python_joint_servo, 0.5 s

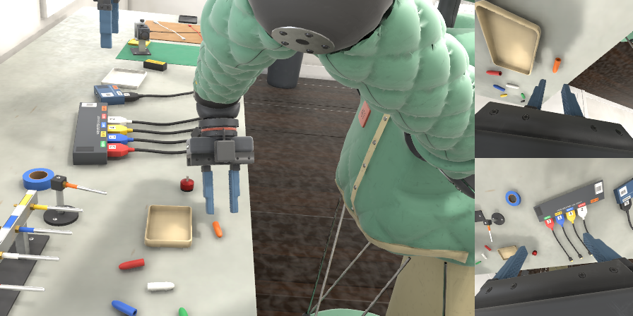R joints 115 40 -92 107 112 -98 67, 699 -122 269, 0 0 -100, 0 -100 0, 110. L joints -52 146 54 138 108 -89 8, 475 186 59, -7 50 -87, -99 -15 0, 32. Torso joints 470. Camera 574 918 532, -14 -88 -45, -99 11 10
right.servo_j([2.008, 0.702, -1.611, 1.860, 1.953, -1.704, 1.178])
right.gripper.move(0.110)
left.servo_j([-0.901, 2.556, 0.935, 2.413, 1.881, -1.553, 0.141])
left.gripper.move(0.032)
torso.move(0.470)

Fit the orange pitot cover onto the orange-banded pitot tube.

right.servo_j([2.007, 0.701, -1.611, 1.858, 1.953, -1.704, 1.177])
left.servo_j([-0.923, 2.545, 0.950, 2.411, 1.871, -1.567, 0.147])
